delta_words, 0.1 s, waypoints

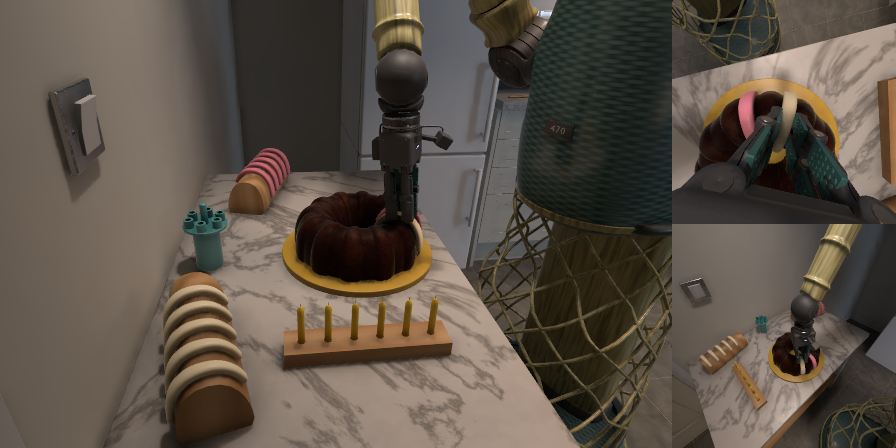R 126 346 734, 8 100 -4, -39 0 -92, 17. Base. Camera 462, 1 46 89, 100 -2 0

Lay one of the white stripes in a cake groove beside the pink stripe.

R right 0 tipaway 0 open 5 B500500500
